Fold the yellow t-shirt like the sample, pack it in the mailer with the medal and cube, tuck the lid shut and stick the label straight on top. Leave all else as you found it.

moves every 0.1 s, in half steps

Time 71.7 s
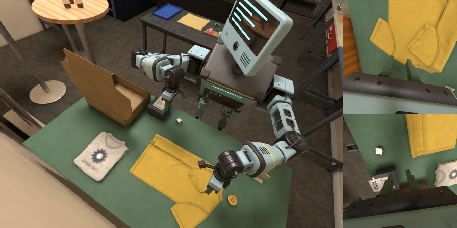C554 R516680386495599489454488412033e470648450 L564692287489597478557524579034e643646322

R523518414502492501504e518496411 L534506485510508494504
R523520409502492501500 L537506485511510493500
R523518409502492501500 L536506486510510492500
R522518415503492499500 L532506489509508493500
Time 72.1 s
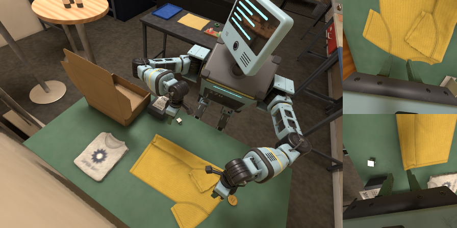C554 R521684367495600492459490409037e474648430 L572693284493599486563515576038e646647321

R519516423501494498503 L530504488507506495503
R515514435500496500500 L527502490507506495500
R512510447500496500500 L520502493507506495500
R506506471 L510502494
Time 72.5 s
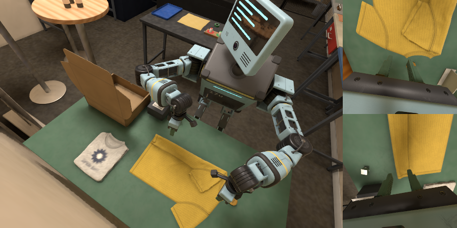C554 R524686354496600493462492408040e480650418 L577694281496600492567509574041e648647321

R501502491
hold
hold
hold
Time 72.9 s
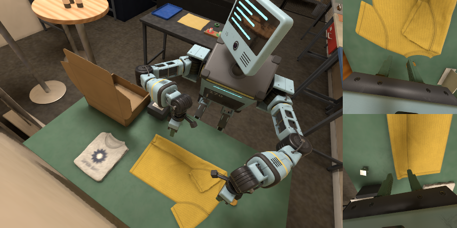C554 R524687353496600492462492408040e480650417 L577694281496600492567509574041e648647321

L500500500 B502503496
B506509488
B511516480
B516522473
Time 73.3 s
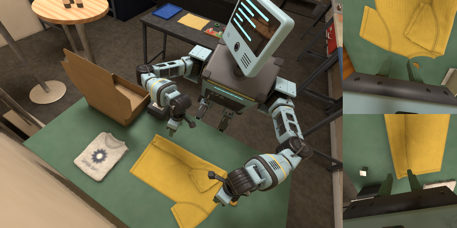C554 R523686353496600492458491409040e481650418 L573694278496600492570509571041e646647316

B519526467
B522530462
B523532459
B525534457
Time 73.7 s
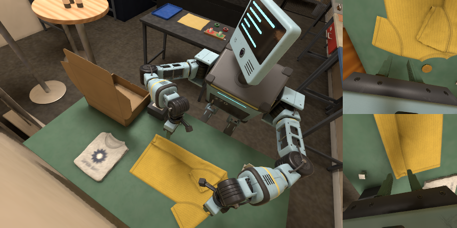C554 R519686349495600493448491415040e486650419 L560694270495600493578509562041e638647300

B525533457
B523532459
B521529463
R501500503 B519526467
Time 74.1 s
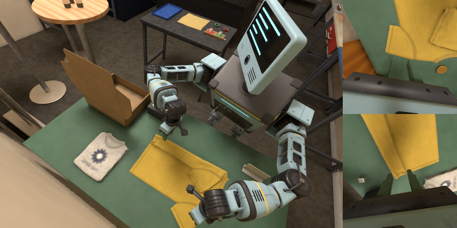C554 R516686347494600494438491422040e491650420 L547694263494600494585509553041e627647283

B515521473
B511515480
B506509488
hold
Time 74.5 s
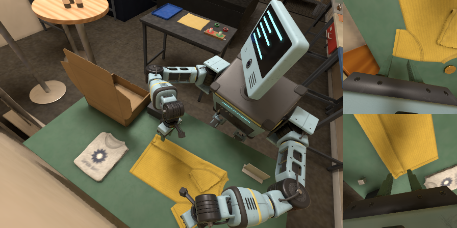C554 R514687345494600494434492425040e493650420 L540694260494600494587508548041e620647274

hold
hold
L500500500
hold
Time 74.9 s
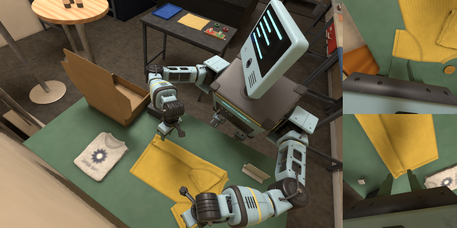C554 R514687346494600494434492425040e493650420 L541694260493600494587509548041e620647275

hold
hold
R485512489500498500500 L499508497
R469524477501496498500 L500518496501498498497
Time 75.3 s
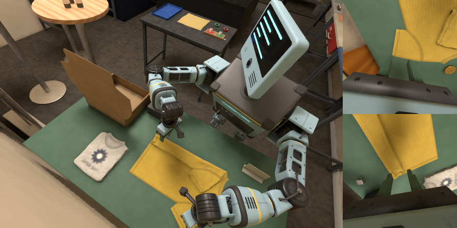C554 R513687345494600494435491425040e494650420 L541694260493600494587509548041e620648274

R458534469504494498500 L500526493502498497500
R451538464503492499497 L500528493502498497500
R444544460503490499500 L500532493
R440546456501490498500 L501534491503498499500
